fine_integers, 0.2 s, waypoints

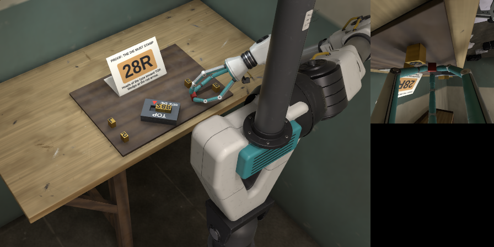R 526 -277 835, 31 79 -53, -71 56 42, 22, tips 0 -20 199, 16 10 200, -10 6 197. Base. Camera -389 467 2010, 52 -41 -75, -59 -81 3
52601,-27699,83474,-7663,21780,9634,2155,0,-2024,19913,1620,1043,19970,-1020,634,19750,0,0,0

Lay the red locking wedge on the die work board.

52650,-27440,83445,-8112,23029,8553,2765,0,-2371,19915,1974,1240,19969,-1524,931,19799,9,13,0
